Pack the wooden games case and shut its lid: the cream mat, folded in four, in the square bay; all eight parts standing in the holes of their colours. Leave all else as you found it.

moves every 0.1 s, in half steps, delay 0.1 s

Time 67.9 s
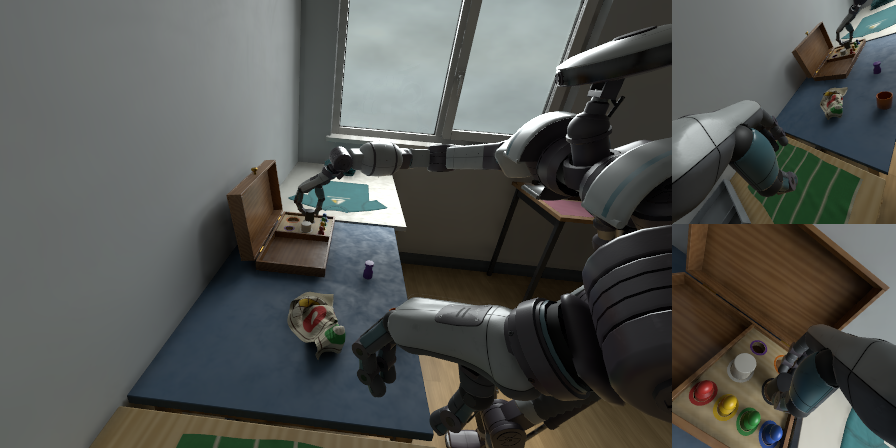C526 R482637553500600500400500500032t522530653i530582654m505583654e618578580 L526581306493600505576509436050t521477653i530407654m506407654e654518248

R499508499501500501500
R497516497
R497520497501500501500
R499520499e499500499
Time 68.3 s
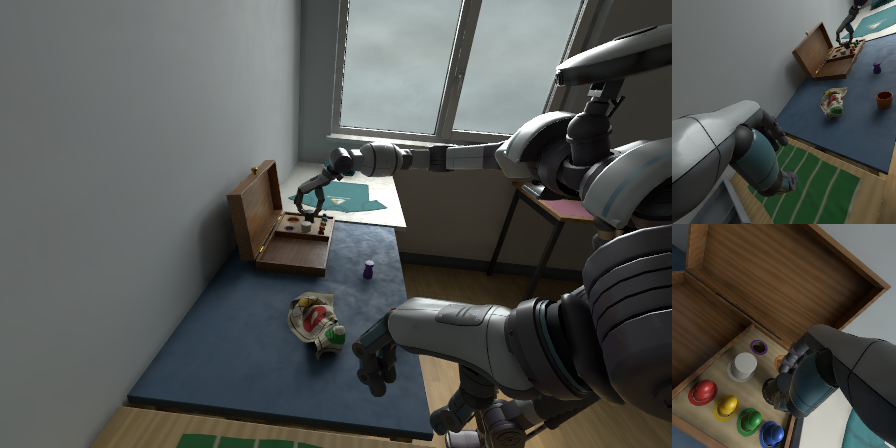C526 R481639553500600500400500500032t522530653i530582654m505583654e618579579 L526581306493600505576509436050t521477653i530407654m506407654e654518248

R500520500
R500516500
R500512500
hold
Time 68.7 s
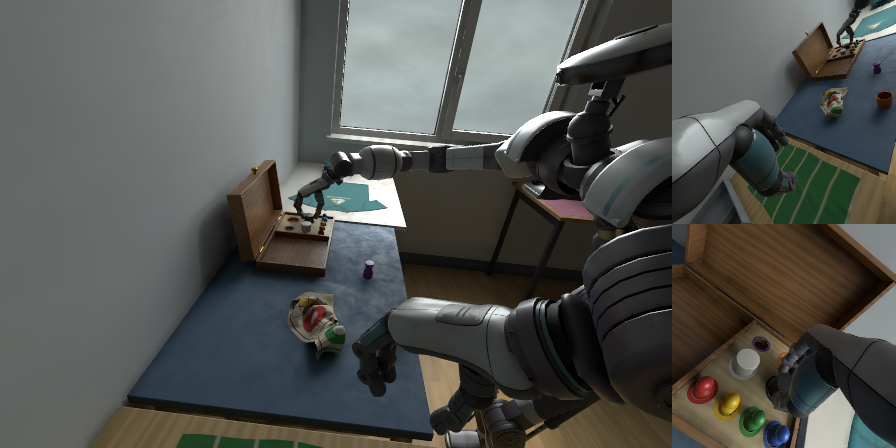C526 R481643553499600501400499500032t521530653i530582654m505583654e618580579 L526581306493600505576509436050t521477653i530407654m506407654e654518248

Rt500510498
Rt500512498i500493499
Rt500509498i500495499
Rt500503500i500498500m500499500
Rt500499500i500501500m500501500
hold
Rt500499500i500501500m500501500
Ri500501500m500501500
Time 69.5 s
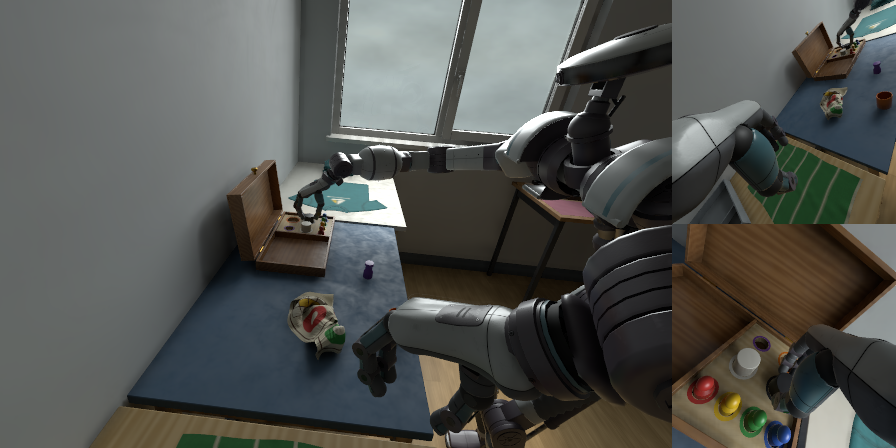C526 R481643553499600501400499500035t521528653i530583655m505584654e618580579 L526581306493600505576509436050t521477653i530407654m506407654e654518248

Rt500497500i500504500m500504500
Rt500494500i500509500m500507500
Ri500507500
Rt500498500
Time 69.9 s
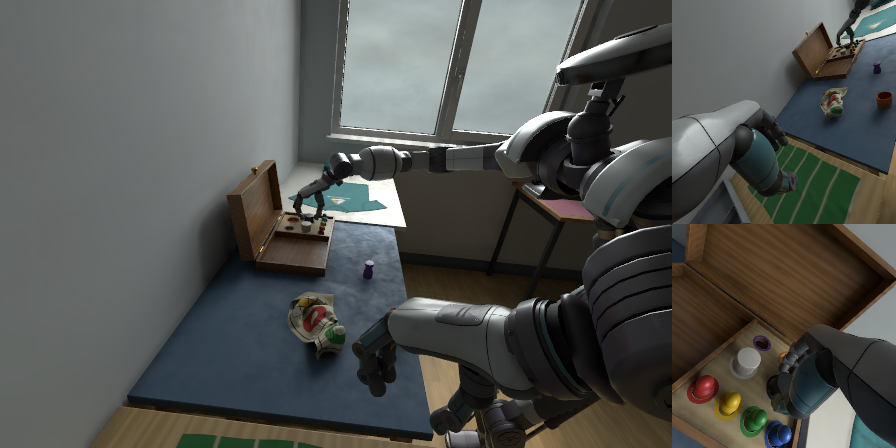C526 R481643553499600501400499500042t521525653i530588655m505588654e618580579 L526581306493600505576509436050t521477653i530407654m506407654e654518248

Rt500501500
hold
R500496500
R500472500
R502446496t500501500
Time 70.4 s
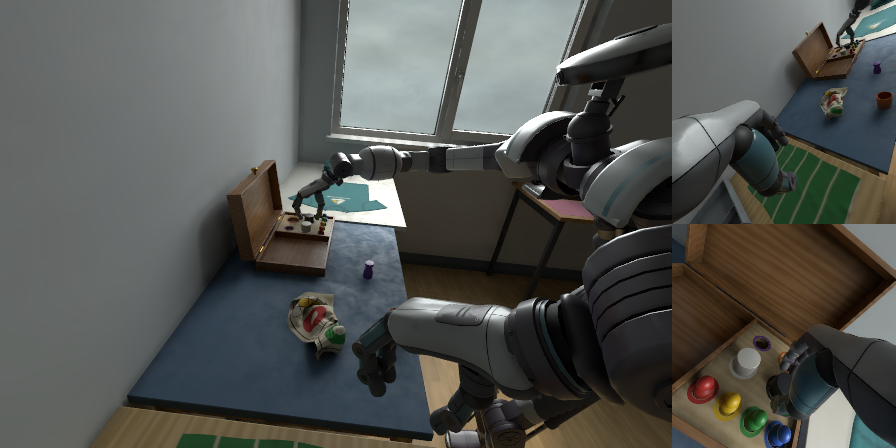C526 R481643553499600501400499500047t521524653i530592655m505592655e618580579 L526581306493600505576509436050t521477653i530407654m506407654e654518248

R516434474500496500500
R535442447500492500500
R550464428500490500500
R557486415499488499500
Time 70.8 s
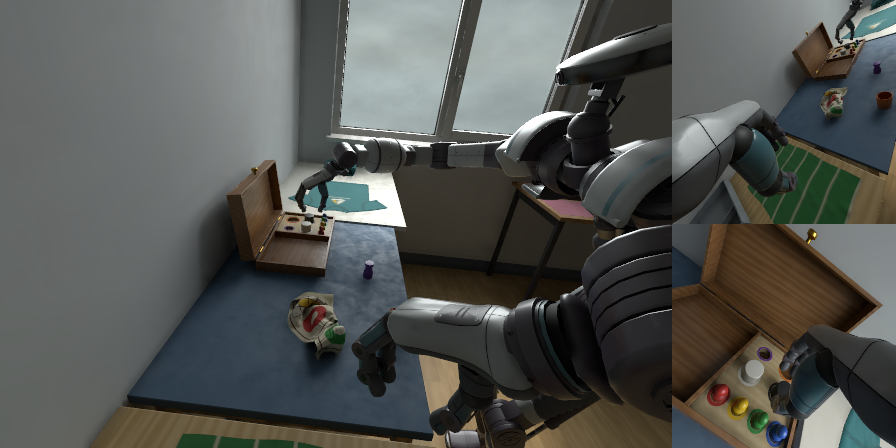C526 R486630546499600501400499496046t521525653i530592655m505592655e620576581 L526581306493600505576509436050t521477653i530407654m506407654e654518248

R562500408499486499500
R560500407499486499500e518490508
R560500407499486499500e514490506
R560498407499486499500
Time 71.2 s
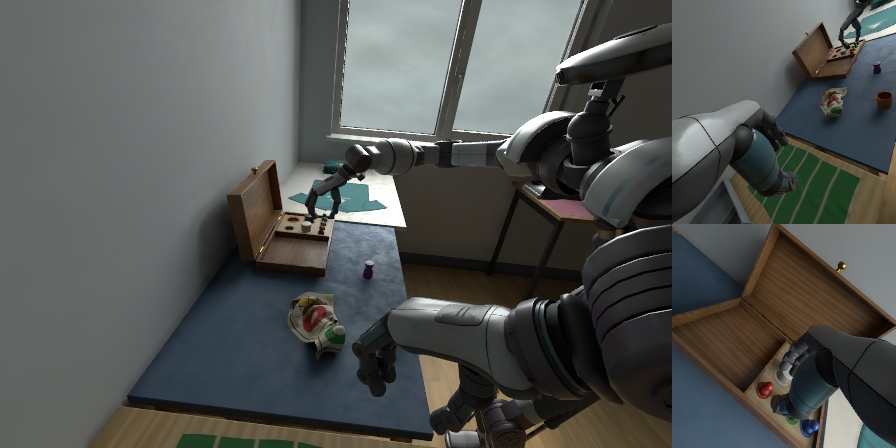C526 R500630524499600501401499486046t521525653i530592655m505592654e626573583 L526581306493600505576509436050t521477653i530407654m506407654e654518248

R560500407499486499500
R560500407499486499500
R560502407499486499500
R560500407499486499500
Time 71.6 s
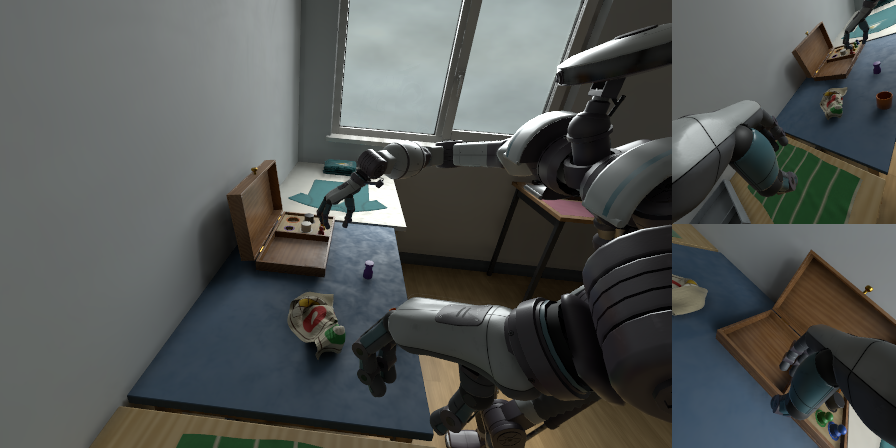C526 R512630505499600501403499476046t521525653i530592655m505592654e627575583 L526581306493600505576509436050t521477653i530407654m506407654e654518248

R562500408499486499500
R562500408499486499500e483512491
R562500408499488499500
R559498408499486499500
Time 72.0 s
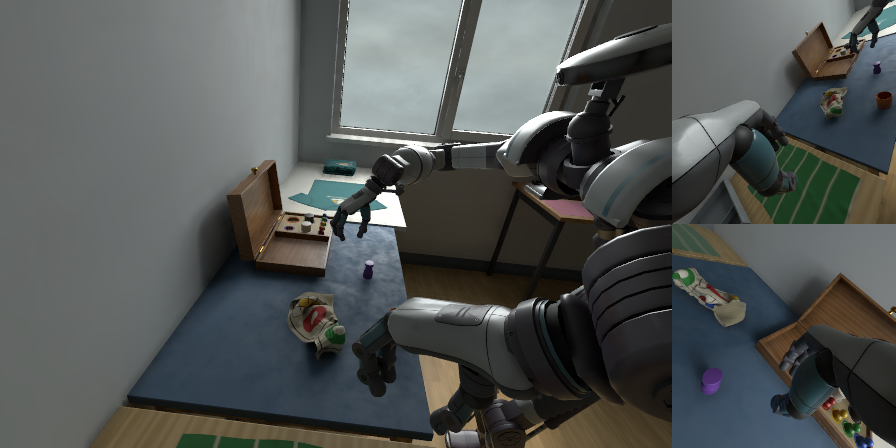C526 R525630486499600500406499467046t521525653i530592655m505592654e625578582 L526581306493600505576509436050t521477653i530407654m506407654e654518248

R559502408499486499500
R556506414499488499500
R544520433499490499500
R527530458
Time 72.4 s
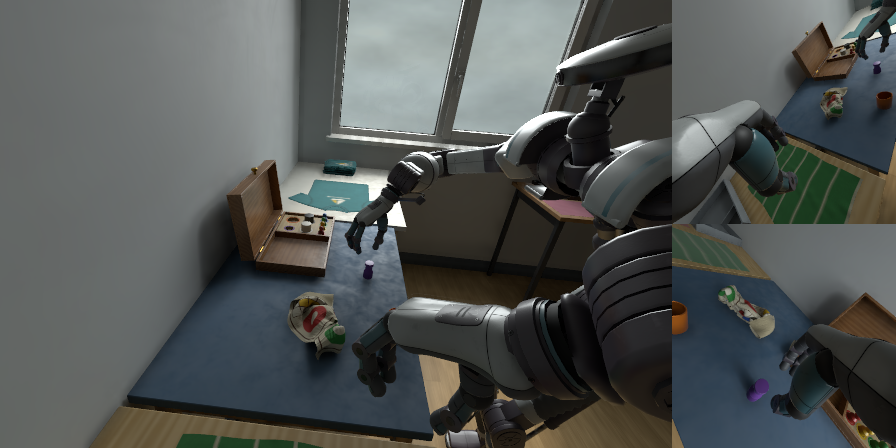C526 R535631470500600500408500460046t521525653i530592655m505592654e621584579 L526581306493600505576509436050t521477653i530407654m506407654e654518248

R512526480500496500500
hold
hold
hold
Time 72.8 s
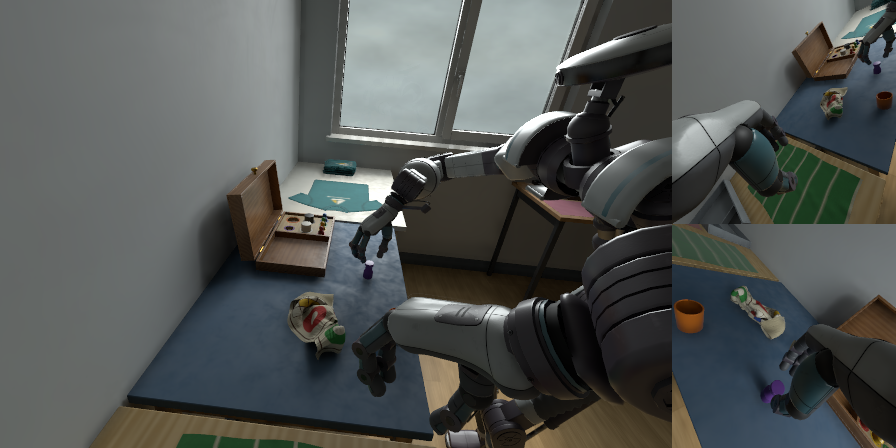C526 R538635466500600500410500457046t521525653i530592655m505592654e619588576 L526581306493600505576509436050t521477653i530407654m506407654e654518248

hold
R500520500
R501538499t500502500i500498500m501498500
R503548497t500505500i500494500m501495500e506512497
R501542499
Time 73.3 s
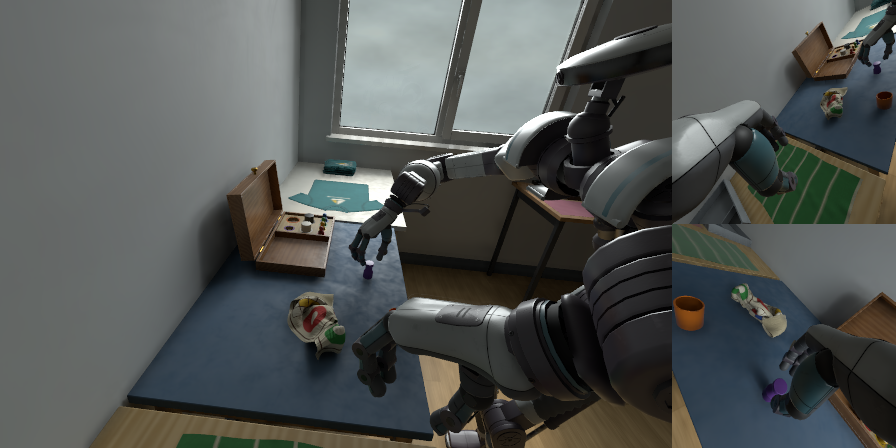C526 R538640466500600500410500457044t522526653i530591655m506591654e620590576 L526581306493600505576509436050t521477653i530407654m506407654e654518248

R500528500t500504500i500494500m500495500
Rt500504500i500494500m500495500
Rt500504500i500494500m500495500
Rt500504500i500494500m500495500
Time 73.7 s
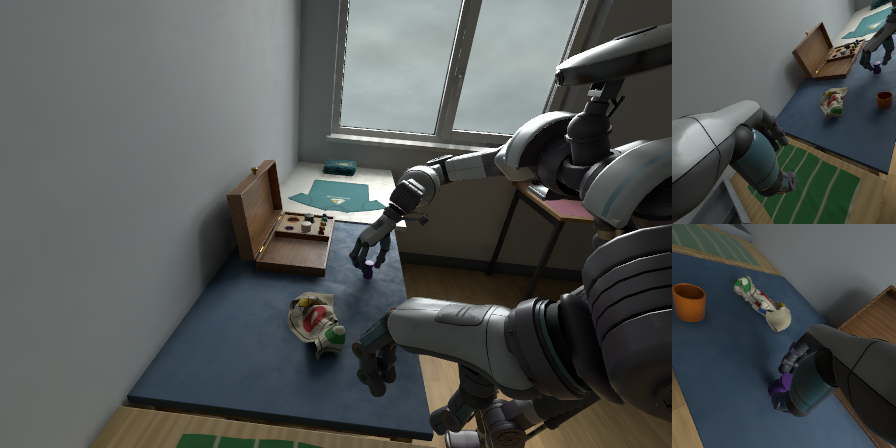C526 R538644465500600500410500457032t522531653i530583655m506584655e621591576 L526581306493600505576509436050t521477653i530407654m506407654e654518248

Rt500504500i500494500m500495500
Rt500504500i500494500m500495500
Rt500504500i500494500m500495500
Rt500505500i500494500m500495500
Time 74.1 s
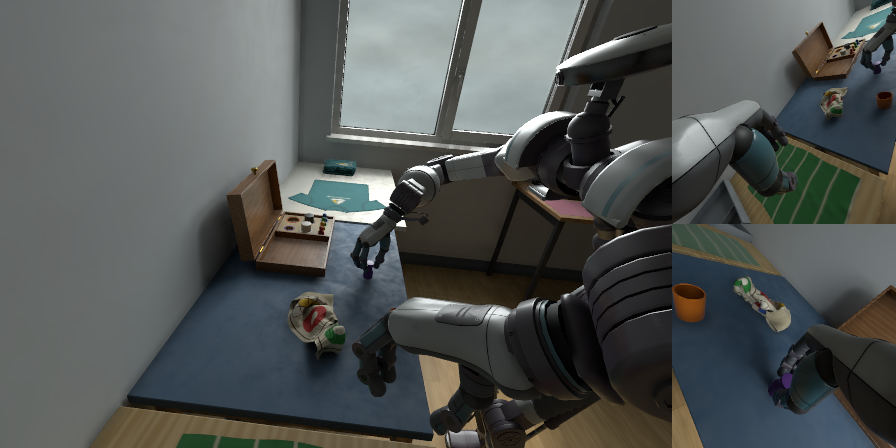C526 R538644466500600500410500457020t522536653i530575655m506578655e621591576 L526581306493600505576509436050t521477653i530407654m506407654e654518248

Rt499500500i500493500m500495500
Ri500493500m500501500
R500494500t500504499i500497499m500499499
R500470500t501510498i500498498m500499499
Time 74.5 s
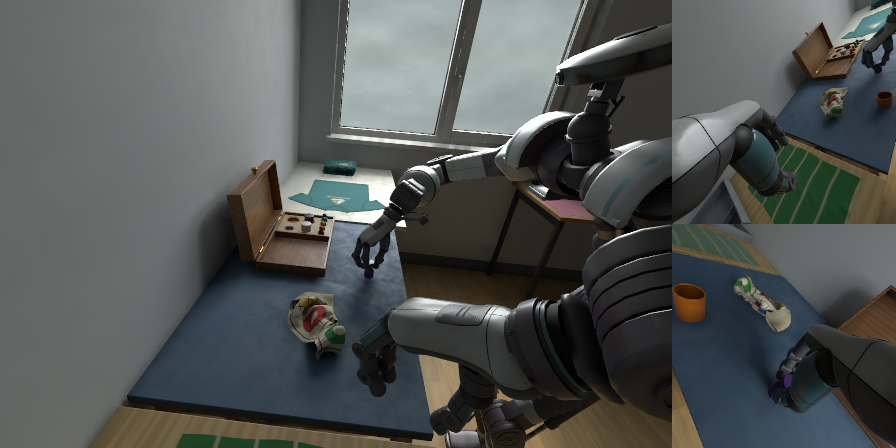C526 R538644466500600500410500457016t521535654i530570656m506574655e621591576 L526581306493600505576509436050t521477653i530407654m506407654e654518248

R499438501t501510498i500498498m500497499
R494410506500502500500t500508498i500496498m500495498
R487400512501504499500
R459424536501510499500m500494498
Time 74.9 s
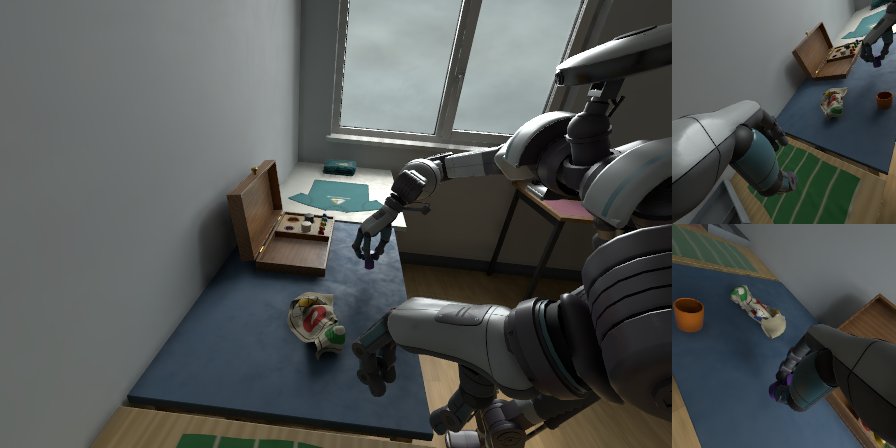C526 R537633466499600500409499458011t522540653i530567654m506576655e619587577 L526581306493600505576509436050t521477653i530407654m506407654e654518248

R433460561499514499500t500507498e497468508
R417488576499518499500e503474509
R413496580500520500500e500484506
R412500578501520501500e494496500
